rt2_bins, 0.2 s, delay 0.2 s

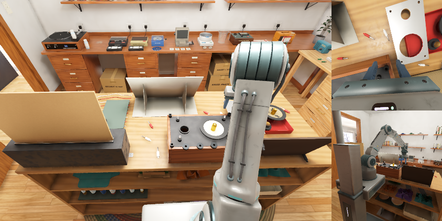R 574 -224 173, 11 -2 -99, -21 -98 0, 53. Base. Head -3 45. Camera -12 146 737, 71 -4 -70, -5 -100 0

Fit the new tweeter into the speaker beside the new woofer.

0 132 173 128 127 123 156 133 128 128 128 128 128
